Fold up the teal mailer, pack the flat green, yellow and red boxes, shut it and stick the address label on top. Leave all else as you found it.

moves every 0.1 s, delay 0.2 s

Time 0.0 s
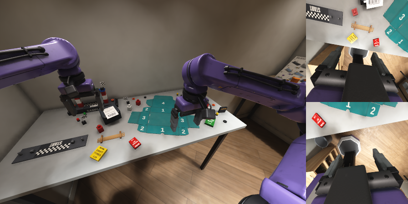C536 R532578319500600500595500530094e608545292 L433571332500600500595500530094e409524252

hold
R500498500 L500498500
R500493500e500493500 L500493500e500493500
R500485500e500485500 L500485500e500485500
R500477500e500477500 L500477500e500477500
R500471499e499473499 L500471499e501474500
R500469499e499472499 L500469499e502473500
R500471500e499473499 L500471500e501474500
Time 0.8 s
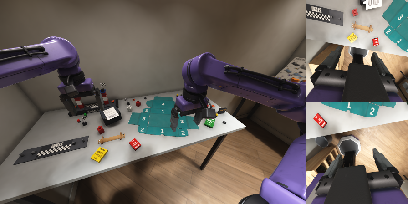C536 R532578319500600500595500530094e608543292 L433570333500600500595500530094e410523252

R500474500e500474500 L500474500e501474500
R500475500e500475500 L500475500e500475500
R500475500e500475500 L500475500e500475500
R500475500e500475500 L500475500e500475500
R500475500e500475500 L500475500e500475500
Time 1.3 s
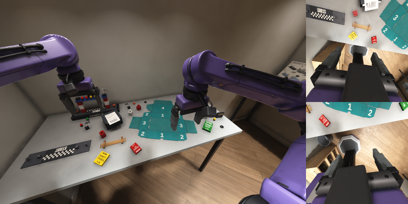C536 R532576319500600500595500530094e608543291 L433569332500600500595500530094e410523252

R500476500e500475500 L500476500e500475500
R500476500e500475500 L500476500e500475500
R500476500e500475500 L500476500e499475500
R500477499e501476501 L500477500e499475500
R500481499e501479502 L500481500e497477500
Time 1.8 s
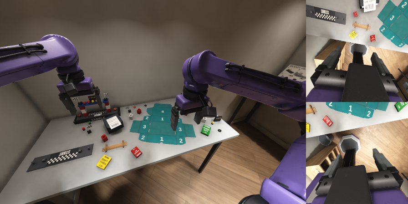C536 R532576319500600500595500530094e608543291 L433569333500600500595500530094e410523252

Re501487501 L500489500e498485500
R500496500
hold
hold
hold
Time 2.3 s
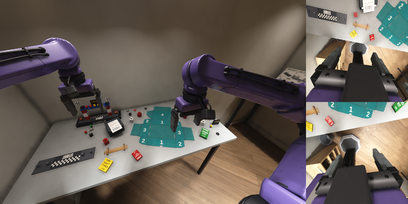C536 R532578319500600500595500530094e608545292 L433571333500600500595500530094e409524252

R500499500 L500499499
hold
B500500494
B500500480
B500500461
R502500500 L503499501 B500500445
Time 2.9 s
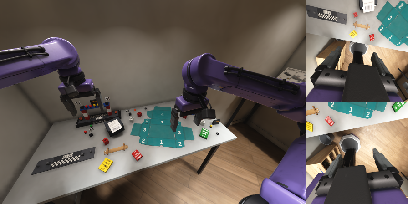C536 R532578319500600500595500530094e609545292 L433571332500600500595500530094e410524252

R504500500 L504499501 B500500434
B500500429
B500500429
B500500436
B500500448
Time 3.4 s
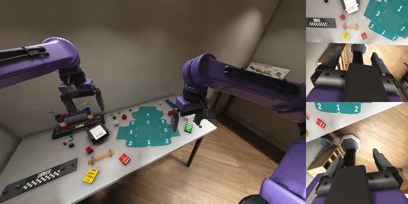C536 R532578319500600500595500530094e610545289 L433571333500600500595500530094e410524255

B500500465
B501500483
R498500500 L498500499 B507500490
R497500500 L497500499 B521500484
B538499470
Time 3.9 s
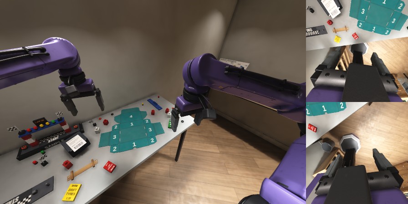C536 R532578319500600500595500530094e608545292 L433571333500600500595500530094e409524253

B551498459
R501503509 L501504510 B558498453
B559498454
B554498457
B543498464
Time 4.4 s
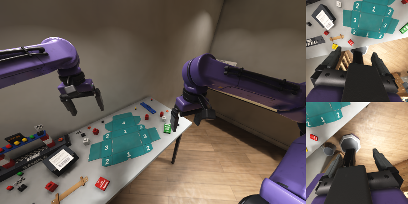C536 R532578319500600500595500530094e609545292 L433571332500600500595500530094e410524256

B527499477
B513500494
R500498495 L500498494 B513500510
B527500524
R496500500 L496500499 B543501535
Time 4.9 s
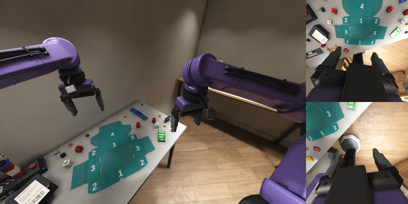C536 R532578319500600500595500530094e608545292 L433571332500600499595500530094e409524252

B551502542
R495504512 B550502541
B541501532
B525500519
R504496488 L505494489
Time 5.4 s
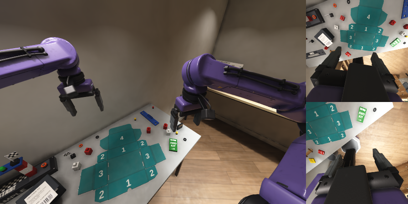C536 R532579319500600499595500530094e609544288 L433572332500600499595500530094e410524248

hold
L506495490
hold
hold
hold
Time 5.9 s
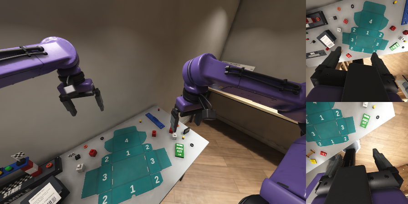C535 R531577320499600501595500530094e607545294 L433570333500600501595500530094e408524255

hold
hold
hold
hold
hold
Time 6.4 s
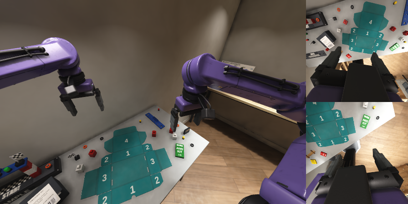C536 R532578319500600500595500530094e608544292 L433571333500600500595500530094e410524252

R499501503
R497505500500500500480 L498505499500500500480
R495513496 L498511493
R488530492 L494525485
R480549489500500501500 L488543478
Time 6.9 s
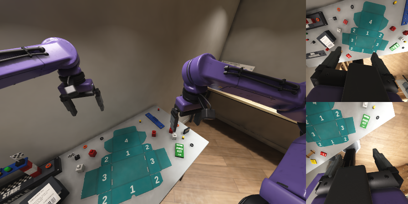C536 R531580319500600500595500530094e608545292 L432572332500600500595500530074e409524251

R473566487e492515520 L483559473500500499500e464512479
R468575485499500502500e487516525 L480568469e461518479
R467578484e481515529 L480571467e461521480
R467579483e475514531 L481571466500500499500e465523481
R469579483500499502500e469515533 L482571466e468524482
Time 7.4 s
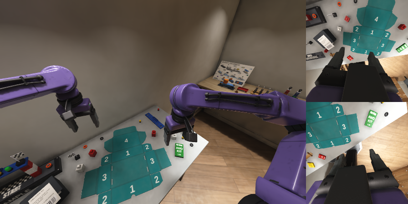C536 R520607314499600499595501530074e604550301 L426597320501600500595499530074e395529243

R469579484e464519534 L482571466500500499500e471526484
R472576486500499502500e463523532 L483571466500500499500e473527485
R478572489500500502500e466527528 L484569466e476528486
R486560492e475526520 L495562464500500499500
R493543496 L512548462500500499500
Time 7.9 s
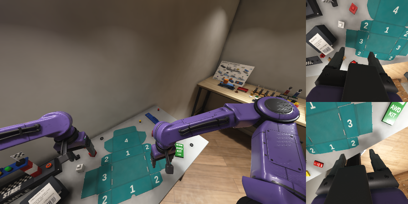C536 R508638308498600499595502531074e588558315 L419625307502600501595498530074e382541236

R498525499500500501500 L533532460
R501511500 L549518460e507492509
L552516464
L543522472500499499500
L527527482
